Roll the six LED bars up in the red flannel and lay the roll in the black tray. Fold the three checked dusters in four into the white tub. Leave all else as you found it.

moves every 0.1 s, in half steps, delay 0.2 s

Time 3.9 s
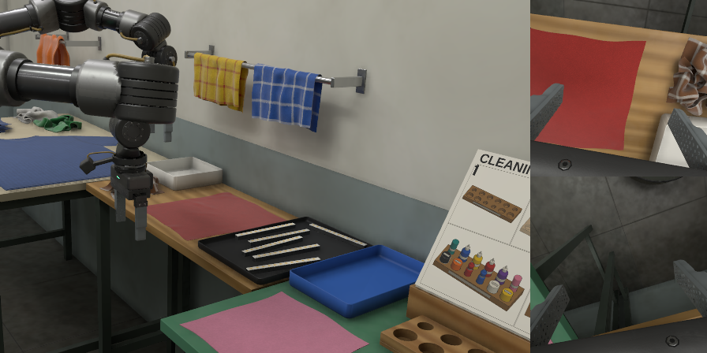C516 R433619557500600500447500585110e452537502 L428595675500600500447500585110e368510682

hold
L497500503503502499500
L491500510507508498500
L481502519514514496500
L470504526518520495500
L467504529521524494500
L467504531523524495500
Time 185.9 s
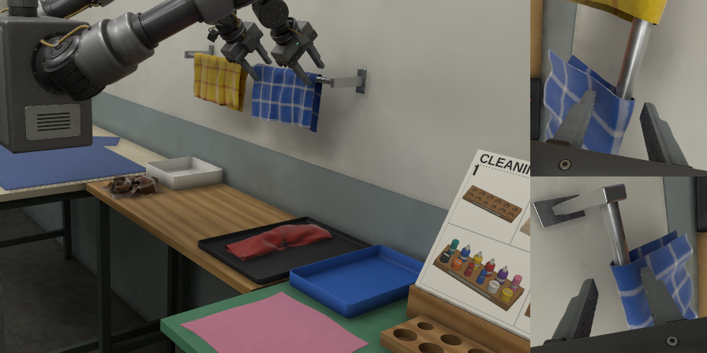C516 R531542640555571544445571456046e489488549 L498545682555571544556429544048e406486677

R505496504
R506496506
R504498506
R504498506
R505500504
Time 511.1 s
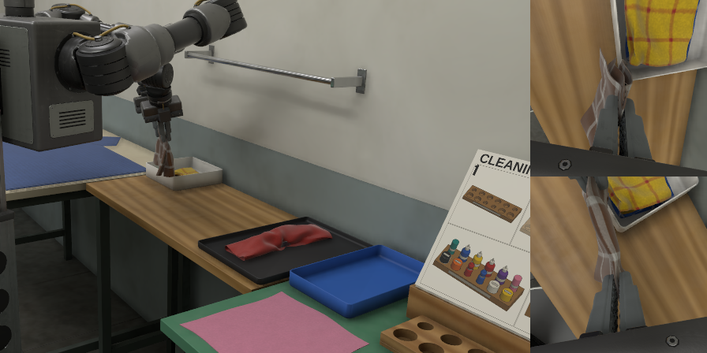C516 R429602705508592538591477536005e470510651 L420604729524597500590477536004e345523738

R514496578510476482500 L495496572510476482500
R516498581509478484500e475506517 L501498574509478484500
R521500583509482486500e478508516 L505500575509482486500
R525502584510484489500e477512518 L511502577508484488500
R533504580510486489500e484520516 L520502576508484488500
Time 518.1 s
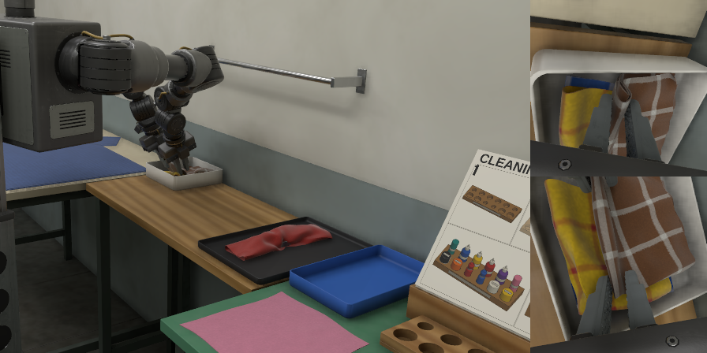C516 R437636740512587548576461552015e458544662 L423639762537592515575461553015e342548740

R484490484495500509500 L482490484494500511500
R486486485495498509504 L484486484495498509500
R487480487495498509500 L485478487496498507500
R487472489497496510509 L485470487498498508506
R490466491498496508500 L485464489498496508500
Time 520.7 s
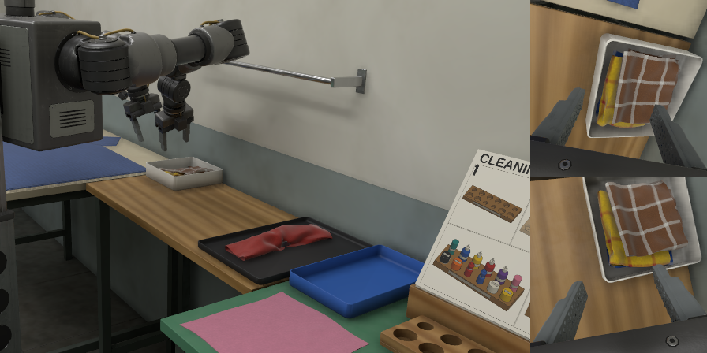C516 R433609719497589546575472560069e477523649 L408610749527595513574471560070e330528744

R513470414504500495512e532462460 L455468469504500493511
R514470412504500493500e528458461 L455468469504500495500
R514470412504500493512 L454470466504500495512
R514470412 L456468467504500493500
R515472416502500494504 L458470467504502493504
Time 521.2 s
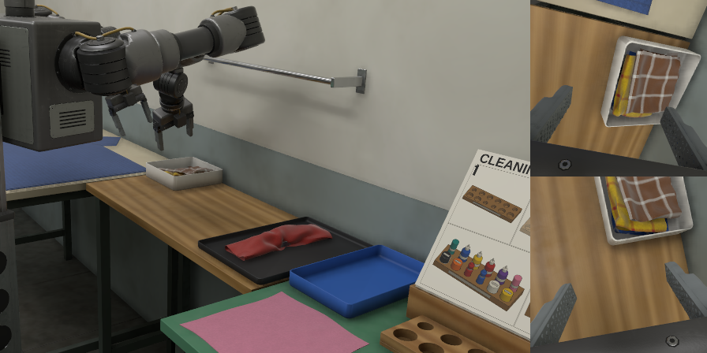C516 R436602699501587549574466558106e485515639 L397602742532593517573464559105e317524745

R511478434502500494500 L466476474504502495500
R507484454 L476484484503500499500e477482499
R504492476 L488494492
R503498490500500500500 L496498499500500500500
hold
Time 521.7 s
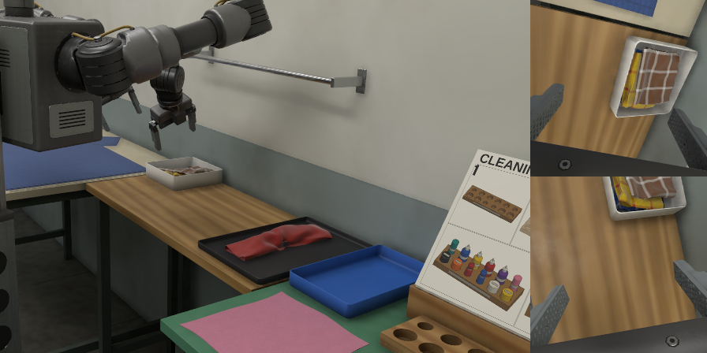C516 R439597684504586551572462558110e488509633 L389597736536591520571460557109e310520745

L500500500
hold
hold
hold
hold
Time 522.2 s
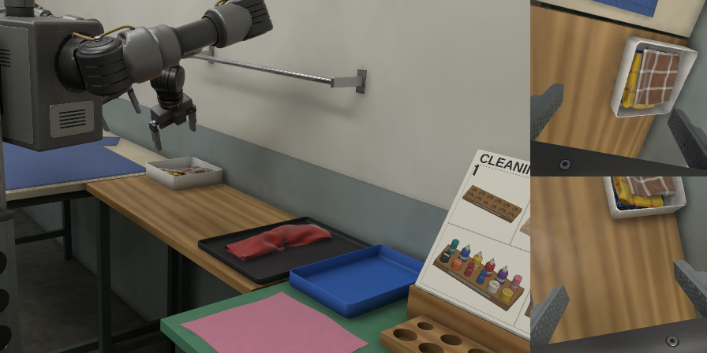C516 R439597684504586551572462558110e488509633 L389597736536591520571460557109e310521745

hold
hold
hold
hold
hold
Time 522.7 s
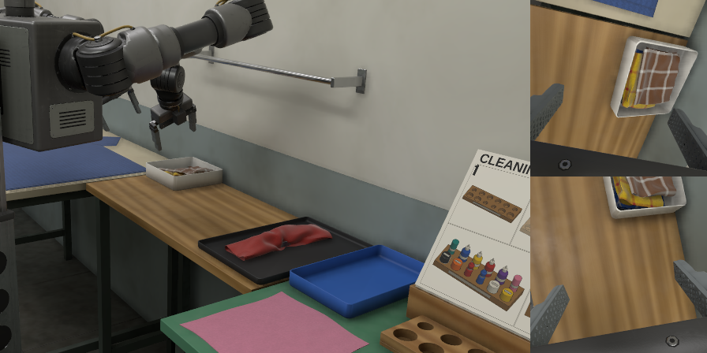C516 R439597684504586551572462558110e488509633 L389597736536591519571460557109e310521745

hold
hold
hold
hold
hold
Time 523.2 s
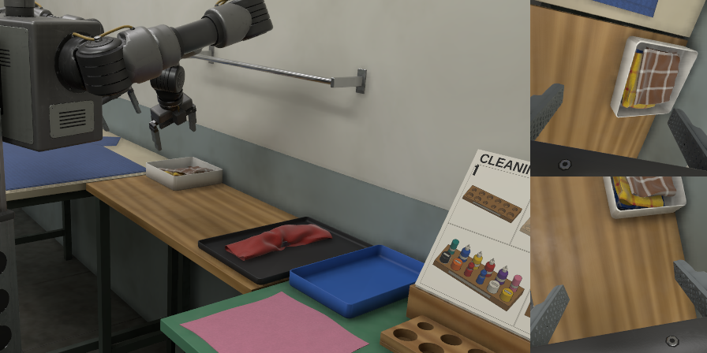C516 R439597684504586551572462558110e488509633 L389597736536591519571460557109e310521745

done
